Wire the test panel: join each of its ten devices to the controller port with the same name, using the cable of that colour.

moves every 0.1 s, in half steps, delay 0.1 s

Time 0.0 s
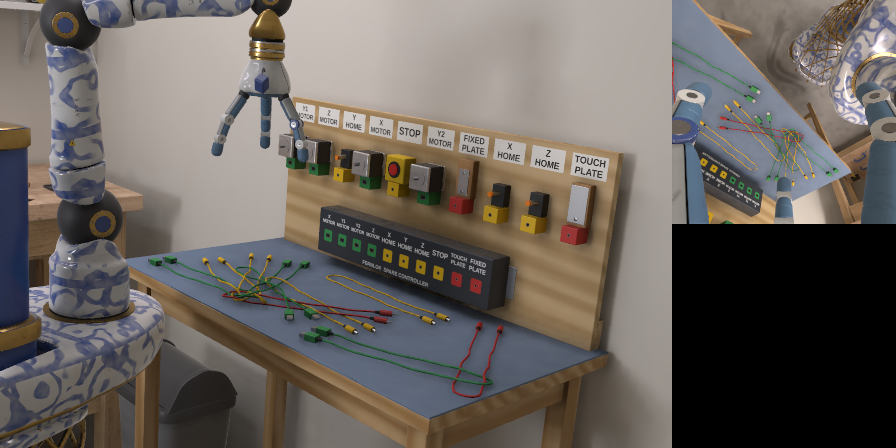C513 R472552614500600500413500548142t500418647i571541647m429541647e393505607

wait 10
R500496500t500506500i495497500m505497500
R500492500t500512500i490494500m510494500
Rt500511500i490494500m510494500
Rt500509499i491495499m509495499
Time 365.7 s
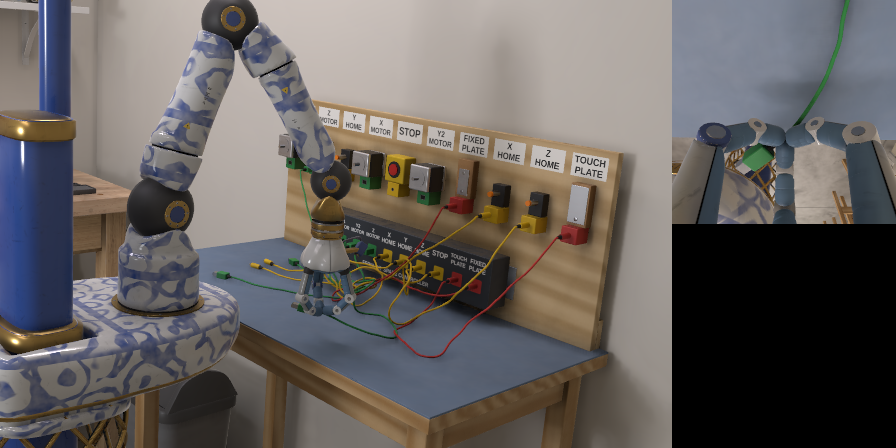C513 R502629628500600500522500403002t500492633i509505630m493505633e455501625

R495484522
R490474534
R490466544
R486456558
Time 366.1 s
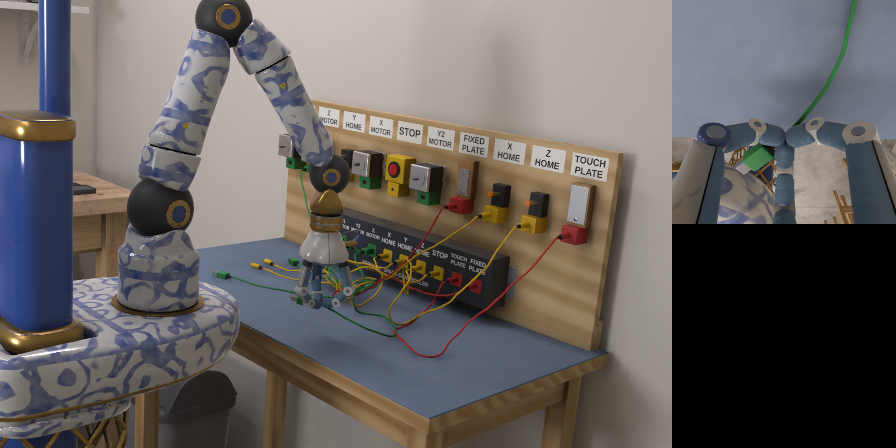C513 R501626632500600500522500403002t500492633i509506630m493505633e451500624

R484448569
R482442574m506495496
R482442577t500505496i498499499m507495495
R483448572500494500500t500506496i498498498m508494494
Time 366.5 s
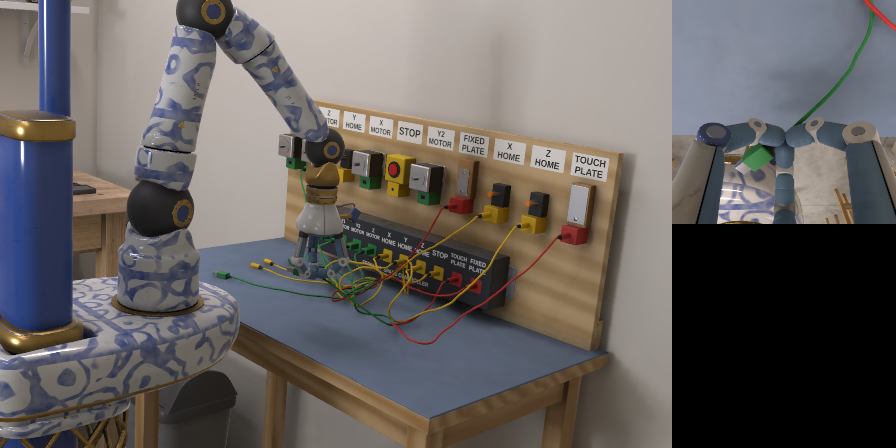C513 R498615646500600500522500403002t500492633i509506630m493505633e444498621

R486458558501488502500i497498498m509494494
R491466546501476502500i498499499m508494495
R493474535501466502500i499500500m507495496
R496478531502458503500t500504497i501500501m506496496
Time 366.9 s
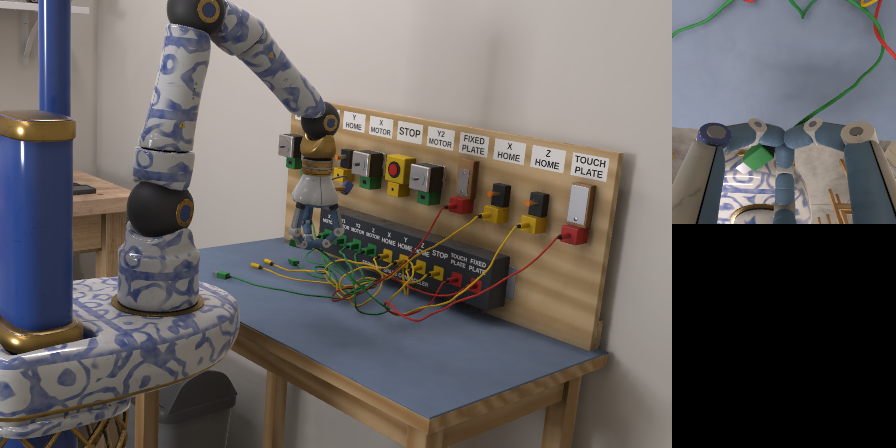C513 R495605659500600499532499405001t500492633i508505629m493505633e441497620

R496480531500452504500
R496480528499450503500t500505497i500499500m506495496
R497478530501446502500t500506496i499499499m507495495
R497478530501442502500i498499498m508494494
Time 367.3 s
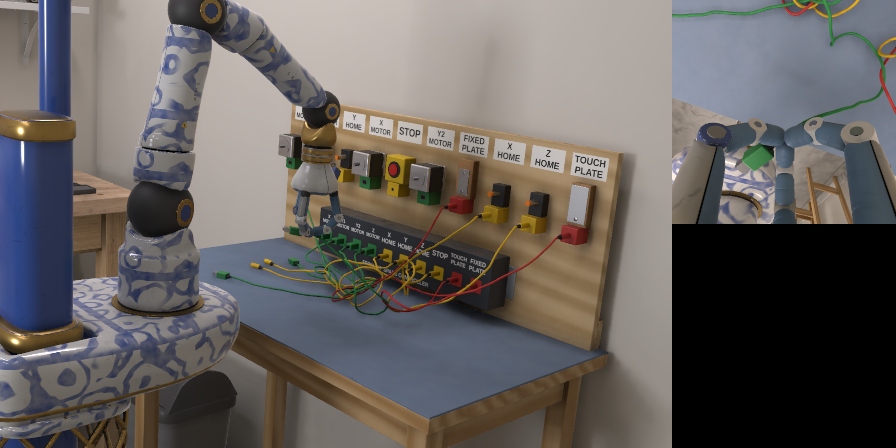C513 R494601666498600499562500421001t500492634i508505630m493505633e441497622

R496480528499440503500t500507495i497498498m509493493
R497480530498438504500t500508494i496498497m510493492
R497480530498436504500i495498497m511492492
R498480532499434503500
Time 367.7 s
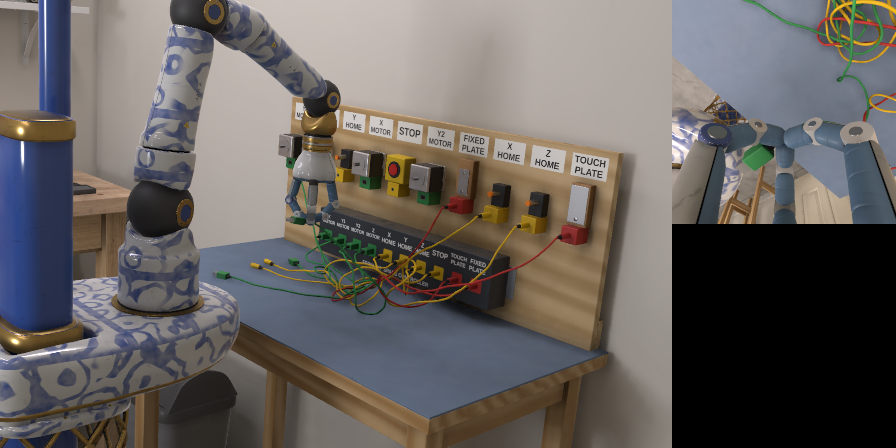C513 R493596672497600497590501456000t500493634i508504630m493505633e442498624

R498478532499430503500t500508494
R497478530498428504500
R497480530497428502500
R497480530498428501500
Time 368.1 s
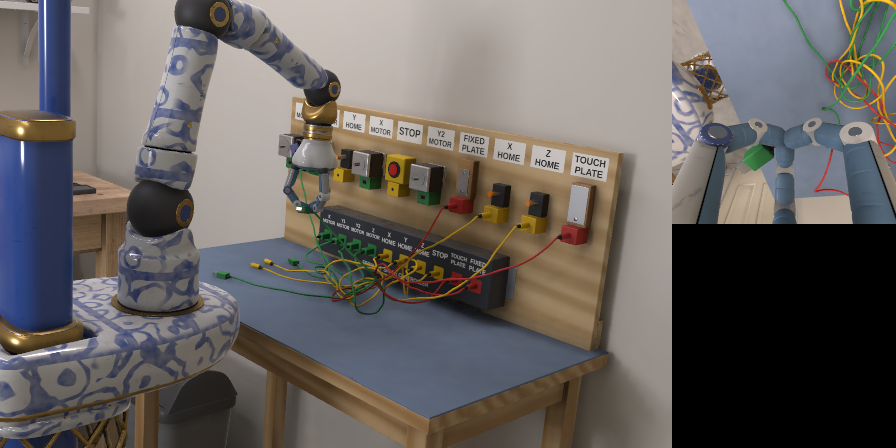C513 R493591679497600495600503507000t500493634i507504630m493505634e443499627

R498480532498426501500m511492491
R500480531498424501500
R500480531496424500500
R503480531497426499500
